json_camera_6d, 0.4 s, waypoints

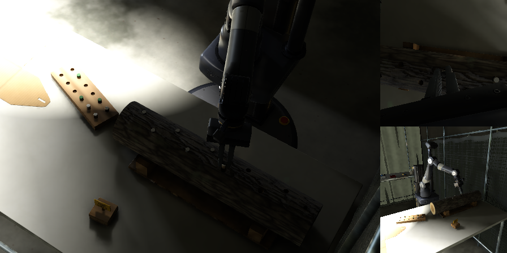R 92 94 1562, -9 82 57, -99 -14 5, 11. Base. Camera 1519, 5 -57 -82
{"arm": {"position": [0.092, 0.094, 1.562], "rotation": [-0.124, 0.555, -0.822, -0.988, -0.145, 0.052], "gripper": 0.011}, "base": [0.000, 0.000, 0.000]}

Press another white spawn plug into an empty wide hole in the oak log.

{"arm": {"position": [0.093, 0.101, 1.571], "rotation": [-0.124, 0.555, -0.822, -0.988, -0.145, 0.052], "gripper": 0.000}, "base": [0.000, 0.000, 0.000]}
